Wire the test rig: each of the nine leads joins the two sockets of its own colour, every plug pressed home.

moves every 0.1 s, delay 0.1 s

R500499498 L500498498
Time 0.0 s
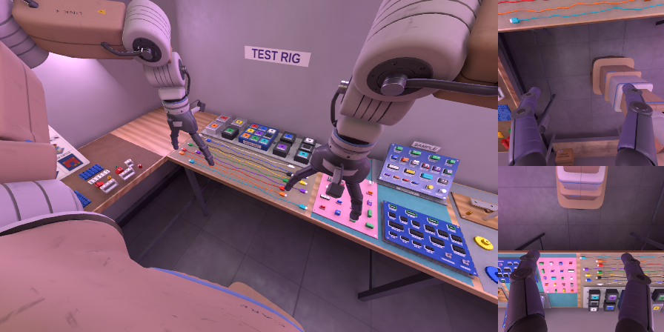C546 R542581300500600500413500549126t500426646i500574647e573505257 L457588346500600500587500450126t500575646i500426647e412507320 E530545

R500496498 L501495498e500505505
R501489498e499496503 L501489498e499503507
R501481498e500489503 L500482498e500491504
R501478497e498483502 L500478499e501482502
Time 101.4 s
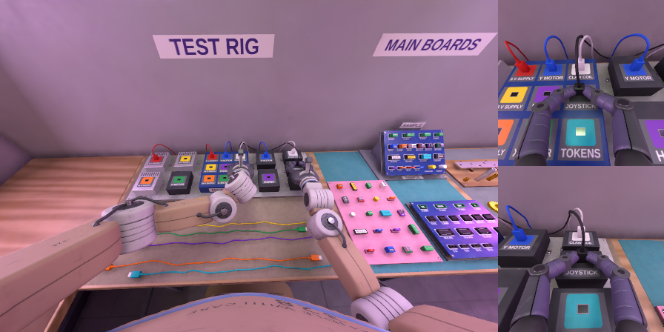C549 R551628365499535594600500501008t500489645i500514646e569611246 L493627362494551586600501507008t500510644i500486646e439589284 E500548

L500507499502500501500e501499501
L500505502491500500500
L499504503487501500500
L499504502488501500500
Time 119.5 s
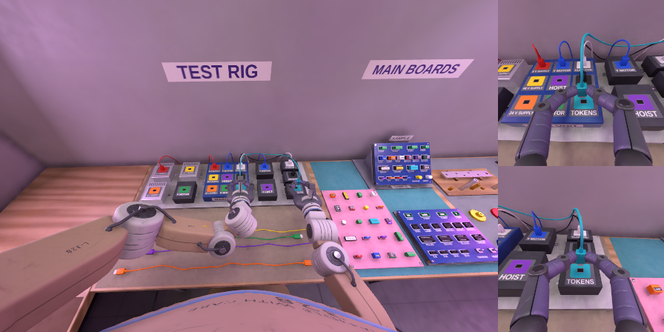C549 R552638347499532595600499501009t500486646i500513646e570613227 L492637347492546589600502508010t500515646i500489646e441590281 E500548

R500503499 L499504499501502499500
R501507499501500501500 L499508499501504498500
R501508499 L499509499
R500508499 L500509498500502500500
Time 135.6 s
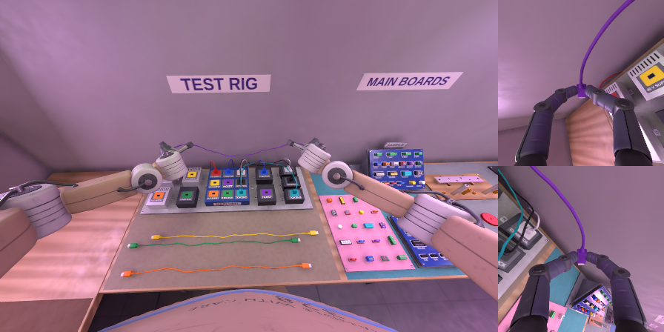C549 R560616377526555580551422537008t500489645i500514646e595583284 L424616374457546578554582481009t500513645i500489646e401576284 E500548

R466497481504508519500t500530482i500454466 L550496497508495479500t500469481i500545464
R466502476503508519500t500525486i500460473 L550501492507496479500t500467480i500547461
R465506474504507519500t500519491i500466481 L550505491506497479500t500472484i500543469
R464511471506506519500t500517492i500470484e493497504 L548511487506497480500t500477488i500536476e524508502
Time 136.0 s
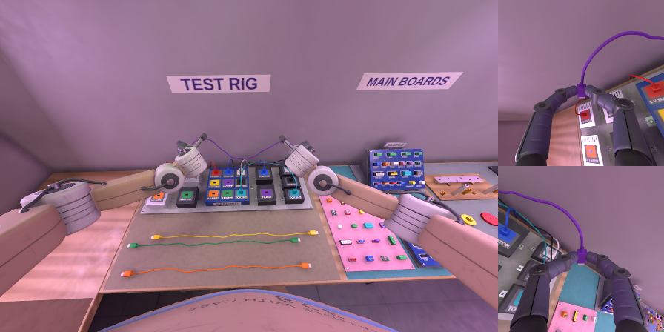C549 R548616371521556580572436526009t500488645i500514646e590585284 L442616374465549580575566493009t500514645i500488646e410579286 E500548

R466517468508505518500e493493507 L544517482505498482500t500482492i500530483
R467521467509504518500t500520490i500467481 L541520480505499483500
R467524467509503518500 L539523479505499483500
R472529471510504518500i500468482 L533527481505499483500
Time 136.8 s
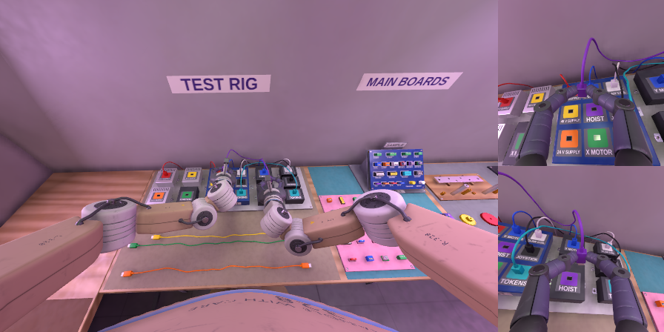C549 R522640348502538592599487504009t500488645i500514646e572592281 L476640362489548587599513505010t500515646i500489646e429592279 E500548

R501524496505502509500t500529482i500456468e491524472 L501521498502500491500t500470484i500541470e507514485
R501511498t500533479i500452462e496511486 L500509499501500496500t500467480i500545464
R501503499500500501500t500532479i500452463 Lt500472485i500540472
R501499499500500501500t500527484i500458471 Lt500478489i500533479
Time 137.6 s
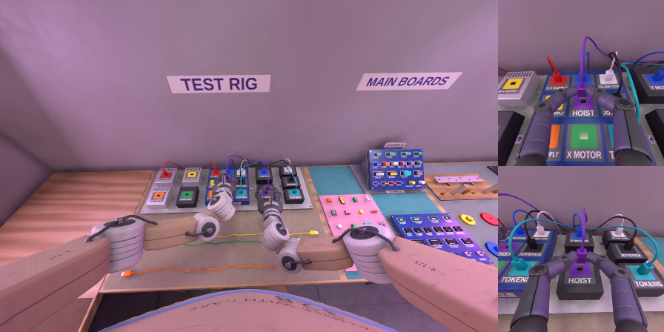C549 R521649348500533594600499501009t500488645i500514646e569599273 L476648362493546588600502507010t500515646i500489646e431596275 E500548

hold
hold
R500498500
hold
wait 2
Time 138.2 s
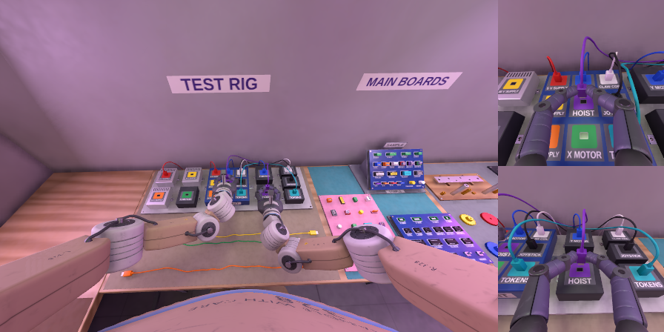C549 R521649348500533594600499501009t500488645i500514646e569598273 L476648362493546588600502507010t500515646i500489646e431596275 E500548

R500501499 L500502498501501500500
R500504499500499500500 L501505498
R499506499 L501507498
R500508499 L501507498
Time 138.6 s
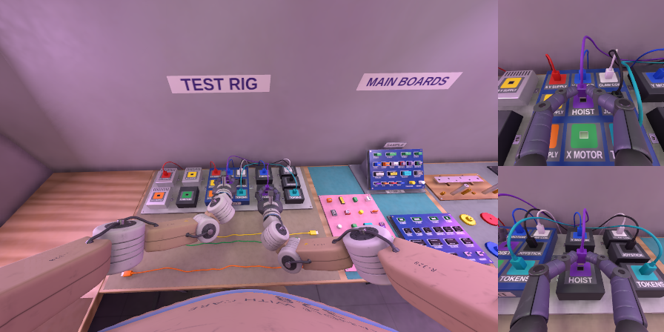C549 R521651348499533594600499501009t500488645i500514646e569599272 L477650362494546589600502506010t500515646i500489646e433597274 E500548

R500508499 L500507499e507505494
R500507499e495505492 L500507499e507505493
R500506499e495505490 L500506498
R501506498e495504492 L500506498
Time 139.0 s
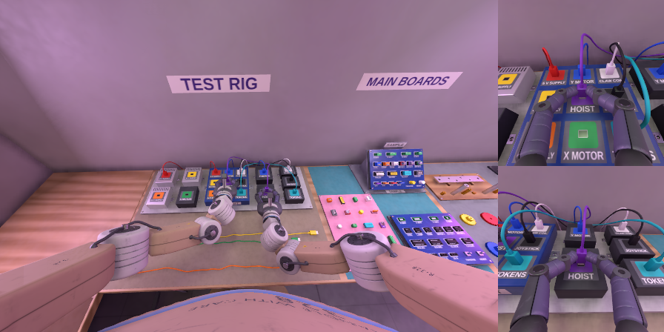C549 R521654348499533595600499501009t500488645i500514646e566601269 L477653362494545589600502506010t500515646i500489646e435598273 E500548

Rt500520490i500467481 Lt500477489i500535478
Rt500524487i500462476 L499504500t500473485i500539472
Rt500528484i500458471 Lt500469482i500543467
Rt500531480i500454465 Lt500466479i500547461
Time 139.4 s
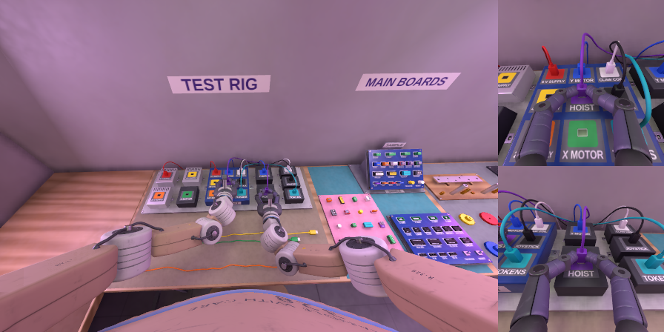C549 R521655349499532595600499501009t500488645i500514646e566602269 L477654363494545589600501506009t500515646i500489646e436599273 E500548

Rt500534477i500451460 Lt500463476i500549456
R501502500498500500500t500537474i500448454 L499503499498500500500t500462474i500551453
R501502502491500499500 L499504501491500500500
R501502504485500499500 L499504503485501500500
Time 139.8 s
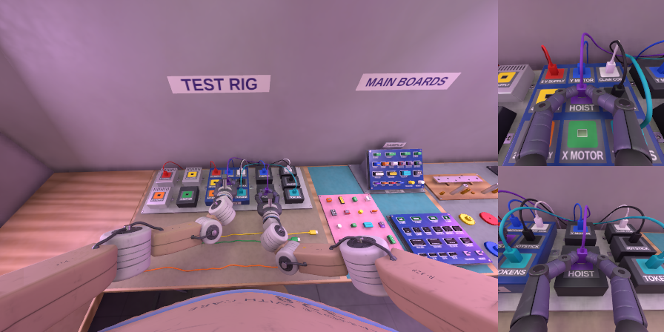C549 R521655349499535594600500501008t500489645i500514646e566602269 L477654363494547588600501506009t500514645i500489646e436599273 E500548

R500504502494500500500 L499505501493501500500
R501506498506500500500 L499507497506500501500
R501508495512500499500 L499509495512500501500t500462473i500551455e518508488
R501508496511499499500e475510479 L499509495511500501500e520508487
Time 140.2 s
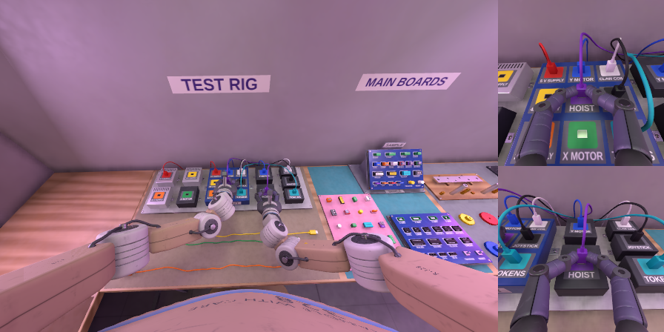C549 R521656350499537593600500501008t500489644i500514646e568601271 L477655363495549587600501506008t500514645i500489646e435598274 E500548

R501505499502499500500e494505492 L499508498501500501500
R501503501491500500500 L499504501491500500500
R501502503487500499500 L499503503487500500500
R501501502489500499500 L499503502489500501500
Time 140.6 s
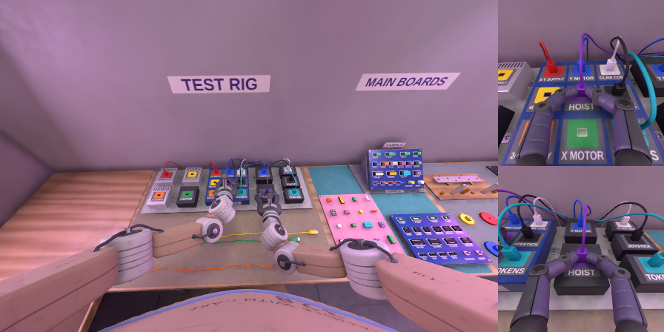C549 R521656350499540592600499501008t500489644i500514646e568602269 L477656363495552585600501506008t500513645i500488646e436599273 E500548

R501503501498500499500 L499504500497501501500
R501504499505500500500 L499505499505501501500
R501504499505500500500 L499505499505500501500
hold
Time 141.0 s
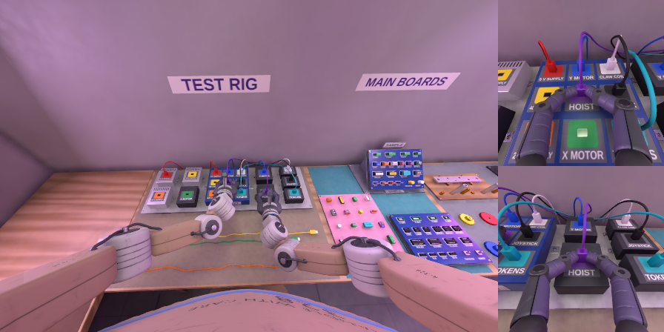C549 R521656350499537593600499501008t500489644i500514646e567602268 L477656363495550587600501505008t500513645i500489646e437599272 E500548

L499504499
hold
hold
R501504501494500499500 L499506500494500500500
R501504501491500499500 L499507501491500500500
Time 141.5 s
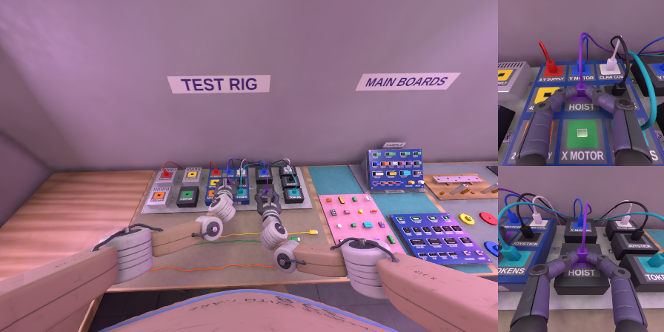C549 R521657350499540592600499501008t500489644i500514646e568602269 L477656363495552585600501506008t500513645i500488646e436599273 E500548

R501505500498500500500 L499508500497501501500
R501506499505500500500t500529482i500456470 L499508499505501501500t500470482i500543469
R501503499505499500500t500511495i500482493 L499505498t500489496i500517493
R502500500t500499500i500501500 L499501499501500501500t500501500i500500501
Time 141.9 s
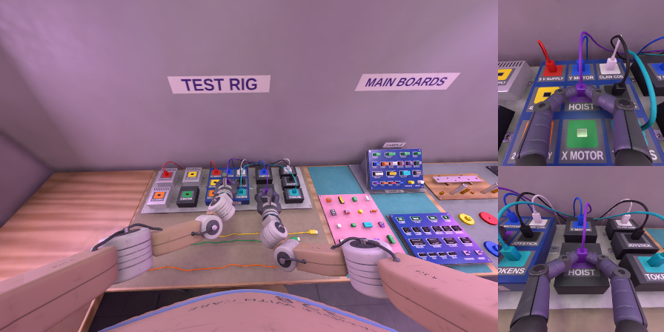C548 R521657350499538593600499501008t500489644i500514646e567602269 L477656364495550587600501505009t500513645i500488646e436599273 E500548

R502499500t500497500i500503500 L499500499t500503500i500498500
R502498499t500496500i500504500 L499499499t500505500i500496500
R501496495 L500497495
R501494490e504499502 L500494489e493500500
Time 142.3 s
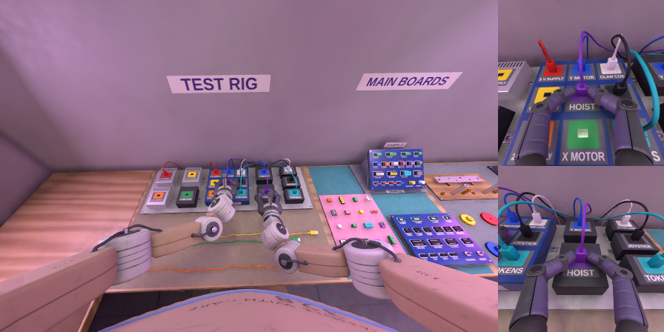C549 R521656348498538593600499502018t500483645i500518646e568603267 L477656361495550586600501505018t500519645i500484646e436600270 E500548

R503492483500500498500e508499502 L501492482500501501500t500499500i500496500e488501499
R507489480499499496500t500498500i500501500 L501489477499502502500t500500501e484501498
R517484483495496492500t500497501i500501500 L501485474495506505500
R527479488491493487500t500497501 L501481473492509508500t500502500
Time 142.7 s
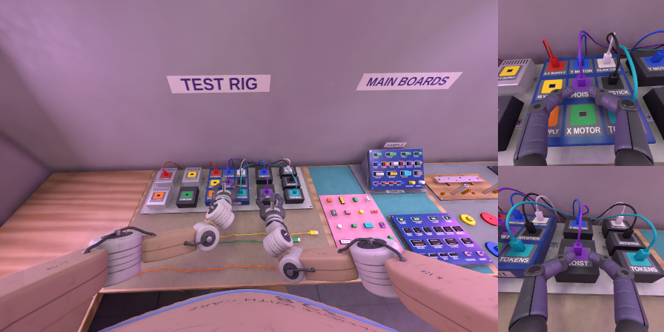C549 R525652341498541591600493505020t500482645i500519646e577601269 L477651352497553585600505500022t500519646i500481646e428600270 E500548

R534475492488491483500i500501500e549477521 L501478473490512511500t500501500
R539472494486490481500e552470520 L501475472488514513500t500501500
R539471494486489480500t500499500 L501474473488515513500
R538470494486489480500 L500474473488515513500
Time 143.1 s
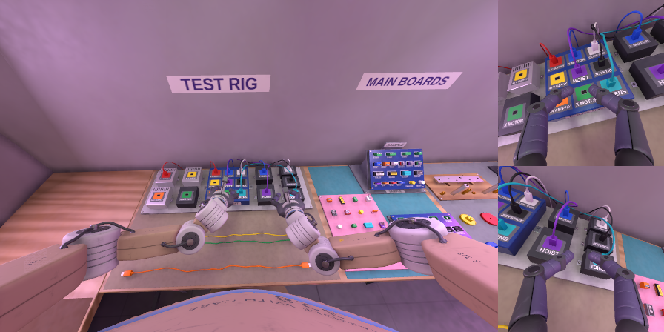C549 R541641338499559581592469523023t500480646i500520647e598590276 L478642340503567575595520478023t500520646i500481646e416596272 E500548

R534473494487491482500 L500476476489513512500
R531474495489491484500 L500479478490512511500
R527479496491492486500 L500483481492510509500
R521485497494495489500 L500487486494507506500
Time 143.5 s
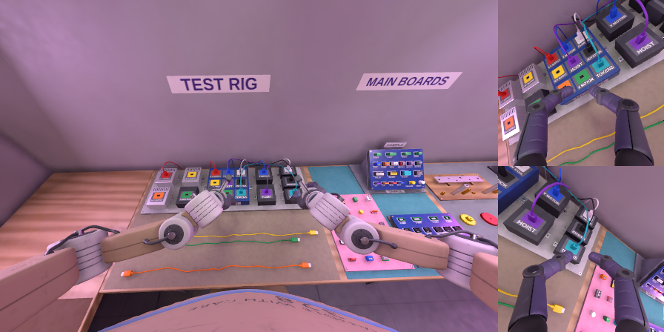C549 R553632336504570571580455540023t500480646i500520647e609591266 L478635332504576564587529460023t500520646i500481646e414598269 E500548

R512490499496498494500 L500491492496504504500
R505495500
R501498500500500499500
hold
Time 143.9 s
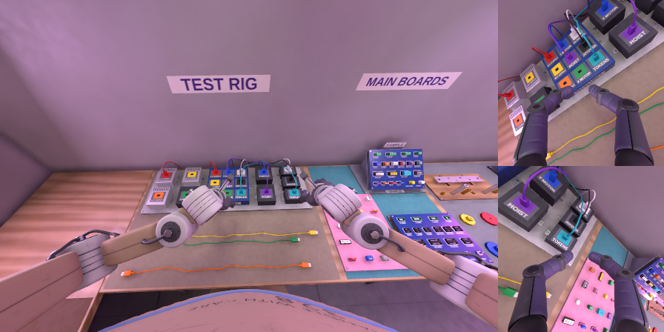C549 R558630335507574567575452546023t500480646i500520647e608597258 L478632329503580560583532454023t500520646i500481646e416600268 E500548

L500499498
hold
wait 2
L499499499
R498499498 L499499498
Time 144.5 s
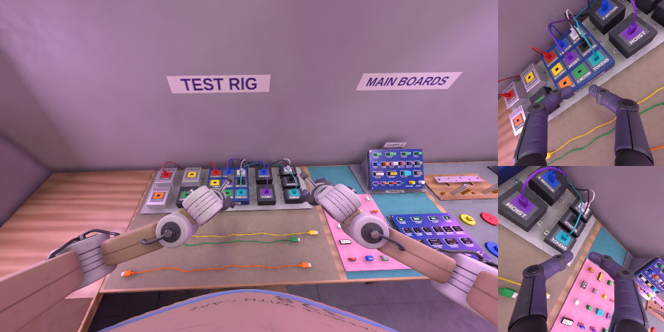C549 R558630336507574567574451545023t500480646i500520647e608597259 L478632329503580561583532454023t500520646i500481646e416599268 E500548

L499499498
hold
hold
B500504502
B500515507
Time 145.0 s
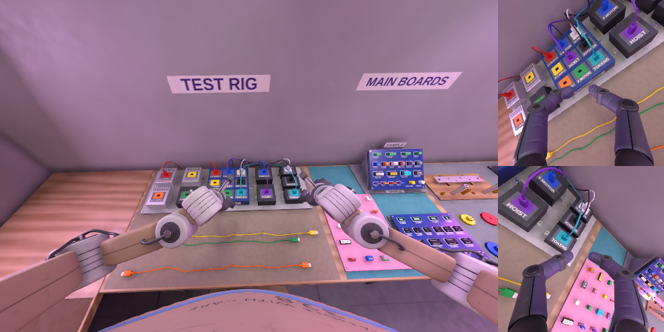C549 R558630336507573567574451545023t500480646i500520647e608596259 L478632329503580561583532454023t500520646i500481646e416599268 E500548

B500530513
B499543519
B499551524
B499555526
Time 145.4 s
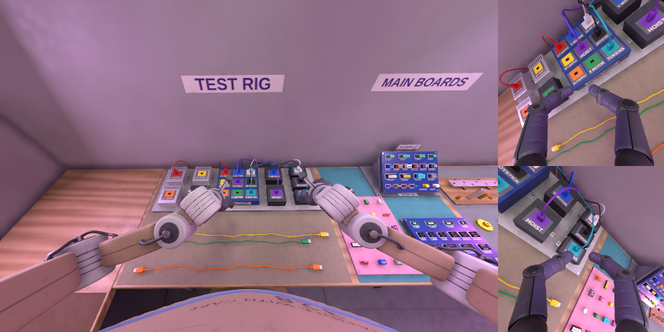C549 R556630336507574567574451545023t500480646i500520647e606596260 L476632329503580560583532454023t500520646i500481646e413600267 E500548

B499551524
B499544520
B499531514
B500515507
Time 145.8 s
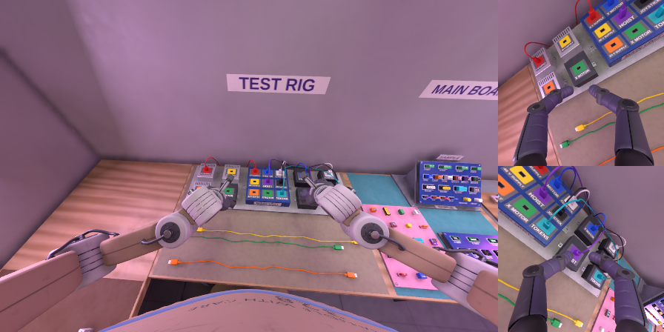C549 R558629335508574567574451545023t500480646i500520647e609596259 L478632329504580561583531454023t500520646i500481646e416599267 E500548

hold
hold
hold
hold
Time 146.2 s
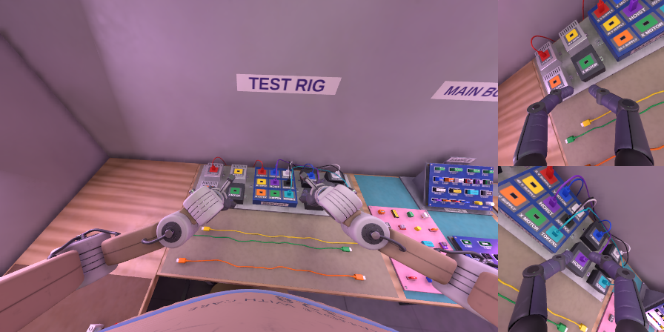C549 R558630335507574567575451545023t500480646i500520647e608596259 L478632329503580561583532454023t500520646i500481646e415599268 E500548

hold
hold
hold
R506503496497499497500 L497501501499502502500
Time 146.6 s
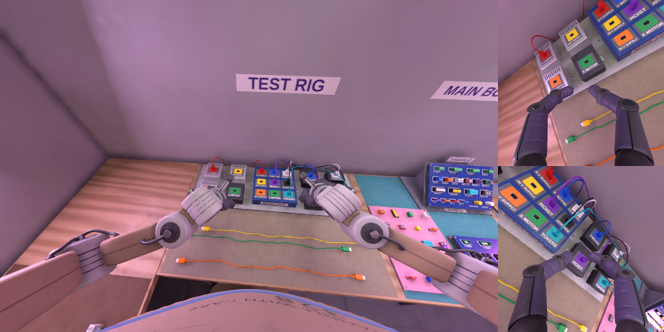C549 R558630336507574567574451545023t500480646i500520647e608596259 L478632329503580561583532454023t500520646i500481646e416599268 E500548

R514508493494497494500 L493505503497504504500
R524514489489496490500 L488510505495507506500
R533520485485494485500 L483515507492510508500
R538524483483493483500 L480518509491512510500
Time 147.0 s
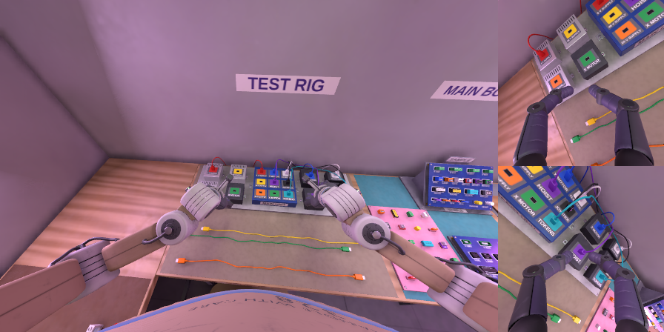C549 R564634333512579560568450553023t500480646i500520647e605601252 L475635330502582557578534448023t500520646i500481646e418603263 E500548

R541525483481493482500 L479519510491513511500
R541525483481493483500 L480519508491513511500
R539523483482492484500 L482518505490513511500
R534520480482492487500 L485516497489514511500
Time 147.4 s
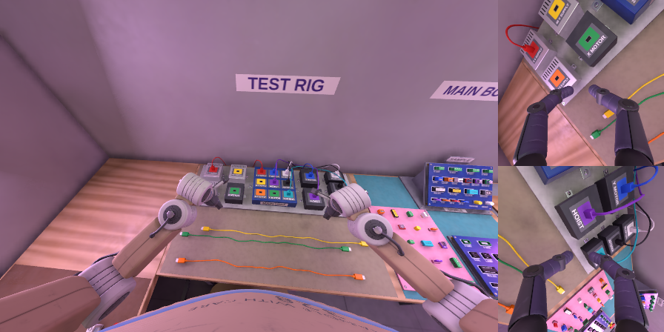C549 R584647324529588537546453576023t500480646i500520647e603604246 L465645334498591542558535427023t500520646i500481646e428607257 E500548

R531516477483492489500 L489515489488516512500
R526513476484491492500 L492514481487517513500
R524511475483491494500 L494513477485517514500
R522510475483492495500 L495513476485517514500
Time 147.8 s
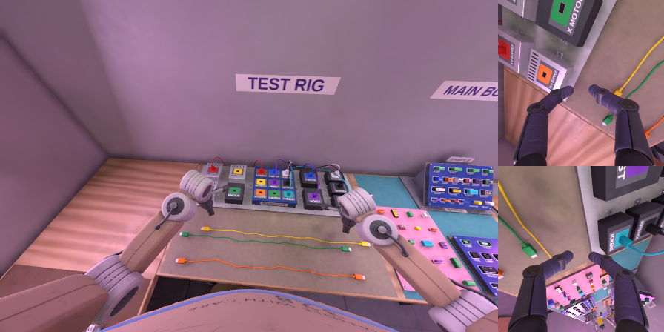C549 R597654316538590521530467590023t500480646i500520647e603605242 L461652330490596527535529411023t500520646i500481646e430607257 E500548

R522510476484492495500 L496513476485518514500
R522510476485492495500 L496513476485518514500
R520509478486492496500 L496512478486516512500
R515506483489494497500 L496509483490511509500
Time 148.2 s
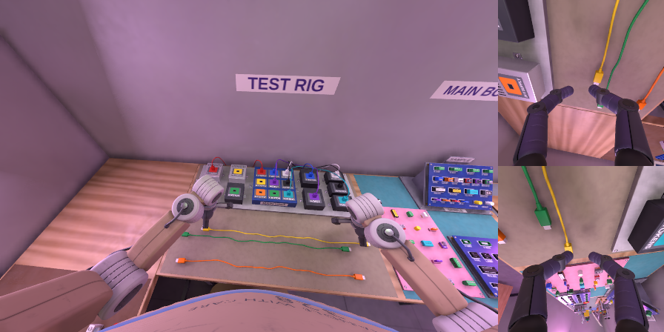C549 R608660304544590502514491599023t500480646i500520647e604605237 L459659318472596508502509400023t500520646i500481646e433606260 E500548

R510503488493497497500 L497505488493507506500
R504500494497499498500 L499502494
L499500497499501500500
L499499499
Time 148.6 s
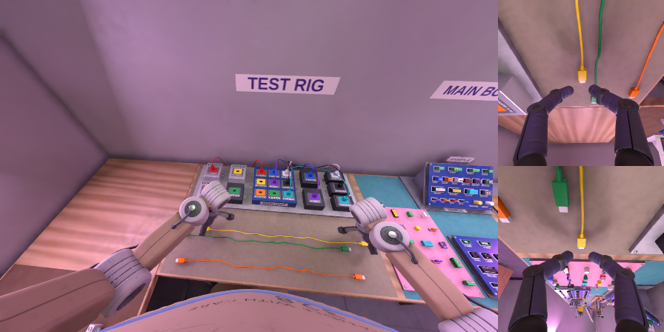C549 R612661300547588496509500600023t500480646i500520647e604605237 L458661314466594503492500400023t500520646i500481646e434606260 E500548

R499499500500500500500 L499499499500500500500
hold
R499498499
hold
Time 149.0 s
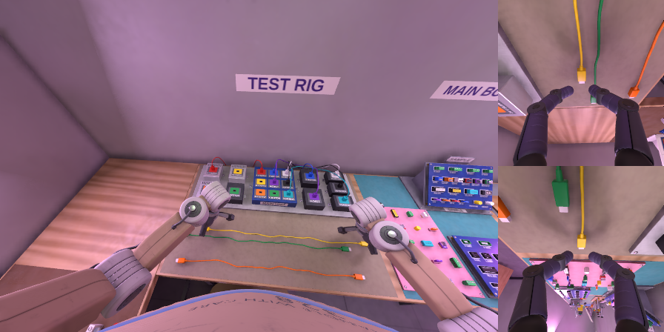C549 R612661300547588496509500600023t500480646i500520647e604605237 L458661314466594503492500400023t500520646i500481646e434606260 E500548

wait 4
L498499500
hold
hold
hold
R499501499 L500501498
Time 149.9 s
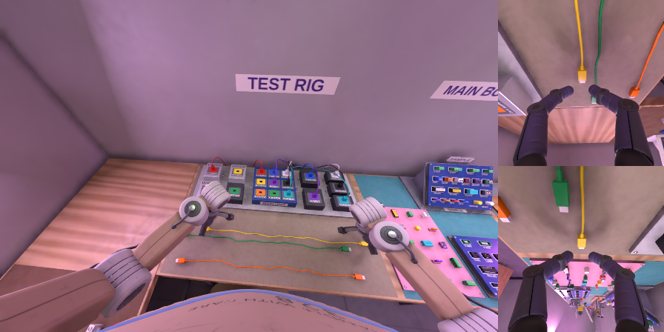C549 R612661300547588496509500600023t500480646i500520647e604605237 L457661314466594503492500400023t500520646i500481646e434606260 E500548

R499505499500499500500 L501505498
R499509499 L503509498
R499512499 L503512498
R498512500 L502512498
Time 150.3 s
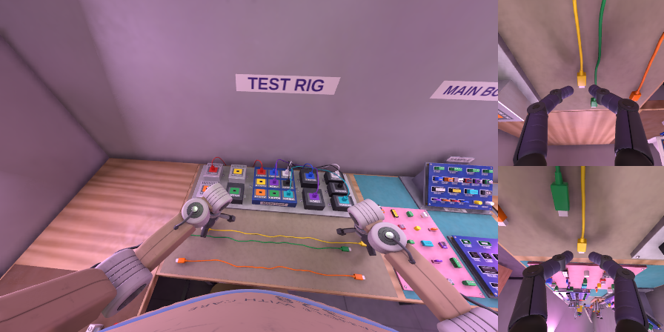C549 R612666300547588496509500600023t500480646i500520647e604605237 L459665313465594503492500400023t500520646i500481646e435606260 E500548

R498509499500499500500 L501510498
R499505499 L500507499
R499503499t500504500i500495500 L499504499501501500500t500495500i500504500
R499501500 L499502499
